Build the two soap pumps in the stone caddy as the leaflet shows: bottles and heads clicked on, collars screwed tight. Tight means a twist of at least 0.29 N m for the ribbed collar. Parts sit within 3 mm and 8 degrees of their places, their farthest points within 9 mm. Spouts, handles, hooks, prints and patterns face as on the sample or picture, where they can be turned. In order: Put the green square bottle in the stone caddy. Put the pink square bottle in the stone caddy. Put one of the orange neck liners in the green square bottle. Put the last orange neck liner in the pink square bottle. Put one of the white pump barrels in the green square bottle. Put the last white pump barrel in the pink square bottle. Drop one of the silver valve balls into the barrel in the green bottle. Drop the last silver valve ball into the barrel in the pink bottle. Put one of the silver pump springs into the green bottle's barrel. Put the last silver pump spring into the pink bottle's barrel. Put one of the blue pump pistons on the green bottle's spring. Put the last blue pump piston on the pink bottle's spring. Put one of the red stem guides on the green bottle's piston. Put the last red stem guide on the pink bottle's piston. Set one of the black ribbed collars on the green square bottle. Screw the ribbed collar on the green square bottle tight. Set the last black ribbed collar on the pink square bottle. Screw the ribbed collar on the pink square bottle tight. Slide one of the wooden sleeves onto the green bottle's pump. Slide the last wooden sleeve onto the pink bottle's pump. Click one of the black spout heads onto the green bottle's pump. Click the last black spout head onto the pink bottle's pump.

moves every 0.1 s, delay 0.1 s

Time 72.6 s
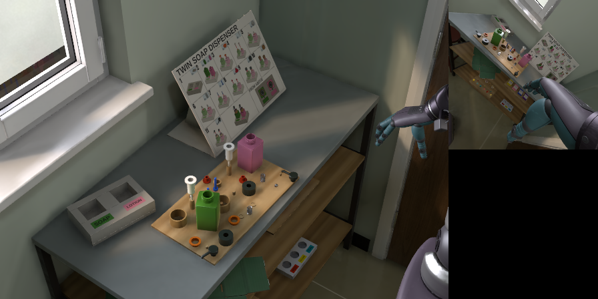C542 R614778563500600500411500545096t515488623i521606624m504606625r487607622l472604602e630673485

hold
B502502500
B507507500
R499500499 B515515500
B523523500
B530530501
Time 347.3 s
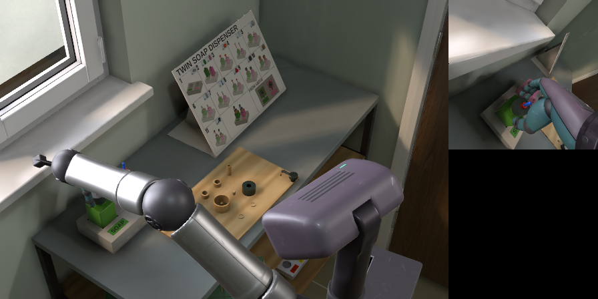C542 R418803546499600500527500596049t515515624i524578625m506579625r490541563l478540557e476724462

R502497501500444500500r500500502l500500501
R502496501500439501500
R501496501500441501500r500499501
R501496501501445501500l501499501
R501496501501449501500
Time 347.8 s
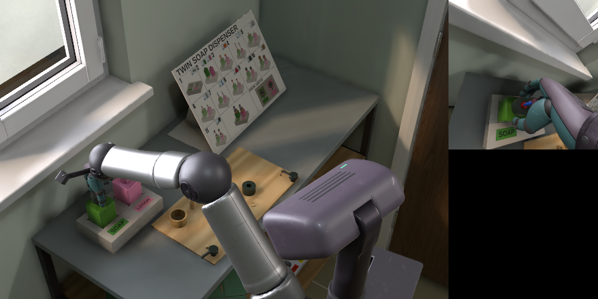C542 R419803546501600498450502587049t515515624i524578625m506579625r490540566l478540558e494714470

R501496501500452502500
R501497501500451502500e551526562
R502497501499449502500
R502498500499444502500
R503498500499438502500
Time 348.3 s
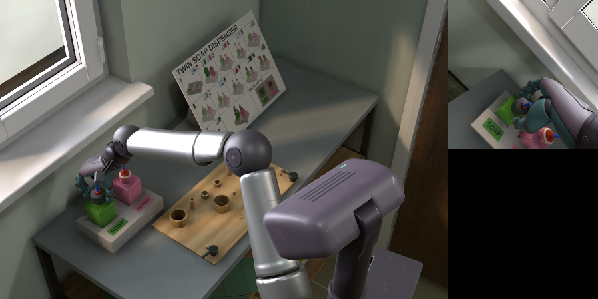C542 R419802546502600500405502531049t515515624i524578625m506579625r490540566l479539559e514720493

R502499499499435502500
R502499499499435501500
R501499499499444501500
R501499499499456500500
R502499499499472500500
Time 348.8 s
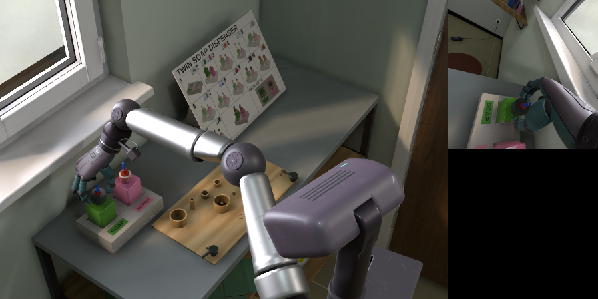C542 R419802546500600501416501446049t515515624i524578625m506579625r490540566l479539559e512744511

R502499498499485500500
hold
hold
hold
R500500499t500501500i500499500m500499500
Rt500505500i500495500m500495500
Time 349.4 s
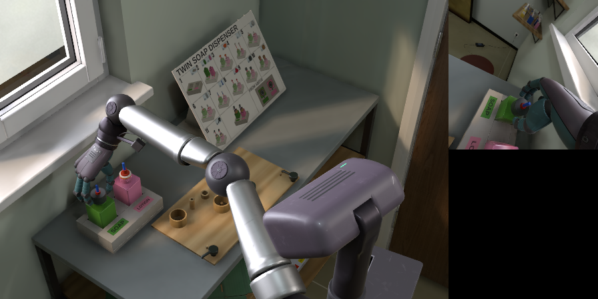C542 R419802546500600500428500431049t515515624i524578625m506579625r490540566l479539559e504752511

hold
Rt500505500i500496500m500495500
Rt500504500i500496500m500495500
Rt500504500i500496500m500495500
Ri500496500m500495500
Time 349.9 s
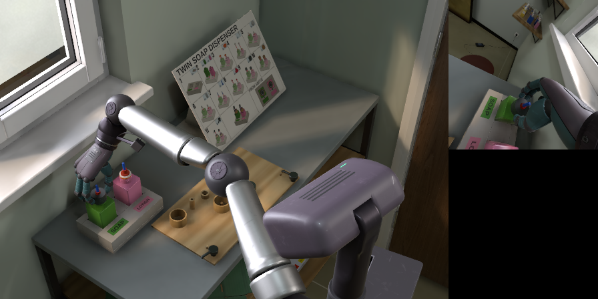C542 R419802546500600500428500431036t515520624i524572625m506572625r490540566l479539559e503752511

Rt500499500i500499500m500500499
Rt500506499i499498500m500497499
R501500499500503500500t501514497i499495499m500494498r500500497l500500498
R501500499500508500500t501520495i499492498m500491497
R501502499500517500500t501518496r500500497l501500497
R502503499500528500500t501516497r500500497
R502504499500537500500t501512498i499495499m499493498l501501497
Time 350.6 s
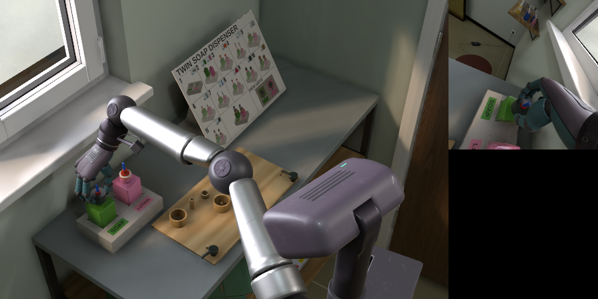C542 R419802546500600500422500437032t515522624i524570625m507570625r491540563l479539557e507750511

R502504500500543500500t502515497i499494499m499492498r500500497
R502504500500546500500t502517497i499493499m499491498r500500497l500500498e526458482
R501503501500548500500t503518496m500490498l500500498e515456475
R501503500500546500500i499492498m500490497r499501497l500500498
R501503500501543500500l500501498
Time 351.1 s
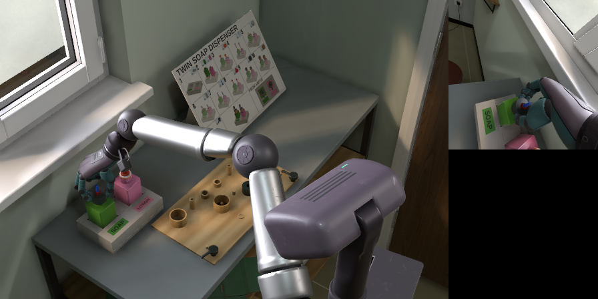C542 R419802546500600499400500492032t515523624i524570625m506570625r491540559l479540554e519733506

R501503500501539500500
R502503500500536500500
R502503500500533500500r500502499l500501499
R502503500500531500500
R501503500500530499500
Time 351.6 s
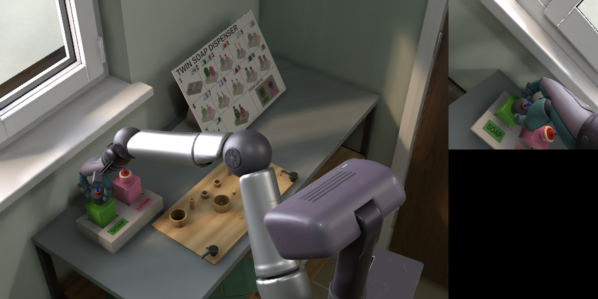C542 R418803546500600499412500547032t516522624i524569625m506570625r490541557l479541552e513718491

R501503500500529499500
R502503500500530499500
R502503499501531499500
R502503499501533499500
R502502499501535499500
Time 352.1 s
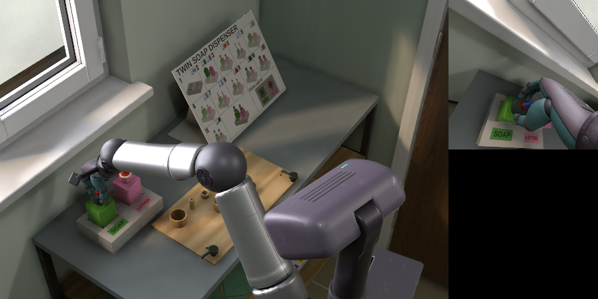C542 R418803546500600499440500580032t516522624i524569625m506570625r490542556l478541551e499713475

R502503499500539499500e464511472
R502503499500543499500
R502503499500545499500
R501504499501545499500
R501504499501540499500t500518496m500491498r500501500
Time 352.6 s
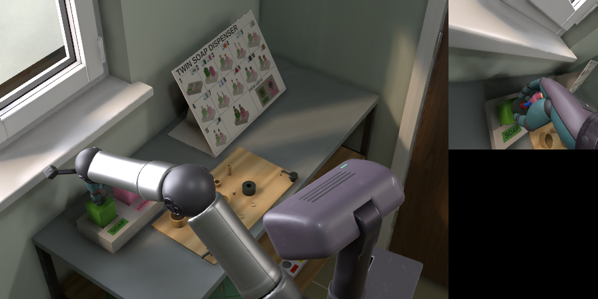C542 R419803546499600499493501600032t516522624i524570625m506570625r490542556l478541551e485717464

R501504499500532499500
R502504499500522499500
R502504499
hold
hold
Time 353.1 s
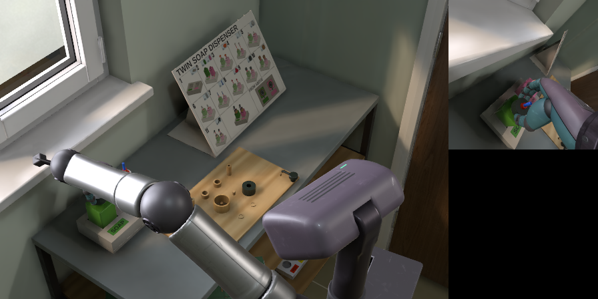C542 R418803546499600501535500594032t515522624i524569625m507570625r490543556l478541551e475725462

hold
R501499500500500500500
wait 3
R501499500
hold
hold
Rt502519495
hold
Rt501510498i499496499m500495498
Rt500499500i500499500m500499500
Rt500498500i500502500m500502500
Rt500496500i500504500m500504500
Rt500494500i500508500m500509500r500499502l500499501
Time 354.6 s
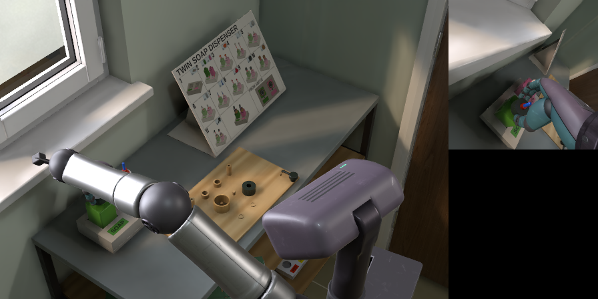C542 R418802546500600501536500593035t515520624i524570625m507571626r490543556l478541551e475726462

Rt500494500m500507500r500500504l501497503
Rt500497500r500499504l500498505
Rr500497504
R501501499500495500500r500497504l500500502
R502503498499487500500r500499505l501500502
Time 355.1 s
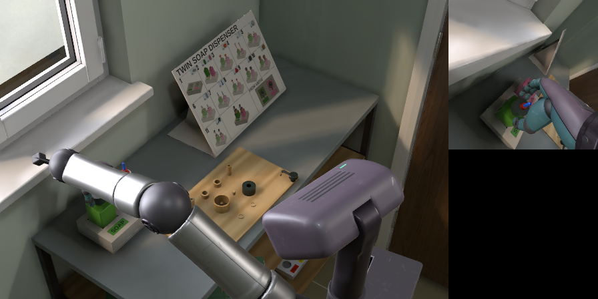C542 R418802546500600501536500593049t515515624i524578625m507579625r490541561l478539555e475726462

R502503498499473500500
R502500499499457500500r500500502
R501497501500445500500r500500501l500500502
R501496501500440501500
R501496501500441501500
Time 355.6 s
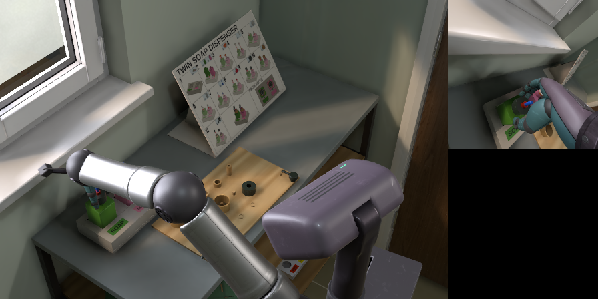C542 R419803546500600499493501600049t515515624i524578625m507579625r490540566l479539558e484718463

R501496501501445501500l500500501
R501496501501449501500
R501497501500452502500
R501497501500452502500e551524562
R502497501499450502500
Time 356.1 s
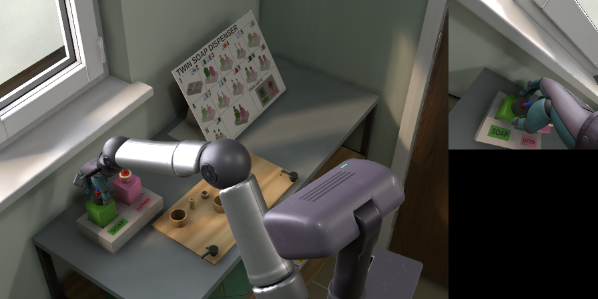C542 R419803546502600500424502565049t515515624i524578625m507579625r490540566l479539559e505714482

R503498500499445501500
R503498500499438501500
R502499500499435502500
R502499499499434502500
R502499499499442501500
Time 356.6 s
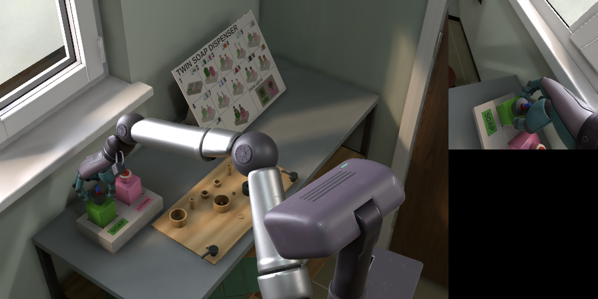C542 R419802546502600501401502488049t515515624i524578625m507579625r490540566l479539559e518733506

R501499498499454501500
R501499499498470500500
hold
hold
hold
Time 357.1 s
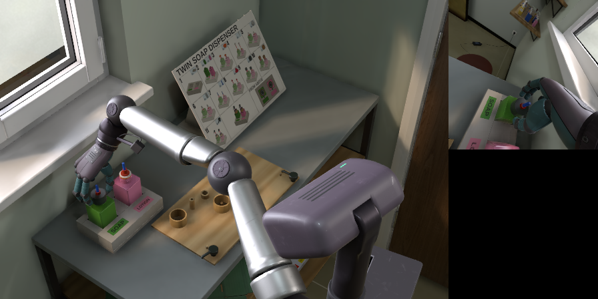C542 R419802546500600500426500432049t515515624i524578625m507579625r490540566l479539559e504751511

hold
hold
hold
R500500498t500505500i500495501m500495500
R499499498501499500500
Rt500505500m500495500
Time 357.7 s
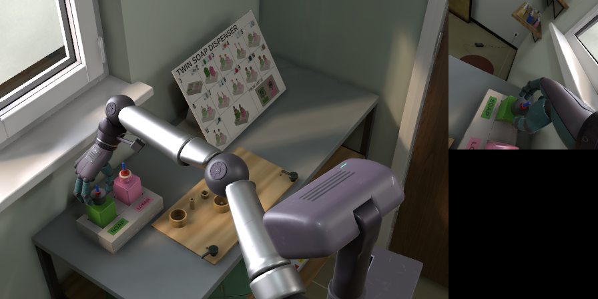C542 R419802546501600499427500432044t515517624i524576625m507577625r490540566l479539559e503752511

R500499499t500504500i499494500m500495500
Rt500501500i500493500m500495500
Rt500499500i500493500m500495500
Ri500498500m500494500
Rt500504499i499496499m500498499
